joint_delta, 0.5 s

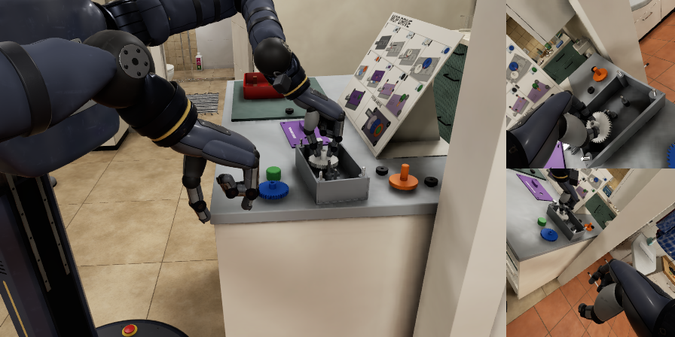R joints 99 54 -95 127 77 -56 32, 452 -107 1006, 0 0 -100, 69 72 0, 27, tips 15 17 124, 15 75 125, 6 43 74, -10 41 66, -21 39 59. L joints 109 60 -123 125 49 -69 93, 503 266 929, 0 0 -100, -96 -29 0, 2, tips 15 -34 124, 16 -57 125, 6 -45 63, -10 -43 56, -22 -41 51. Torso joints 674. Base. Camera 656 -509 1286, -34 83 -45, 93 36 -4

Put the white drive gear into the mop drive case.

R500500500500499500500499t500500500i500500500m500500500l500499499 L492499498500490502507498t501489497i502512496m500500500r500500500l500500500 B500500500
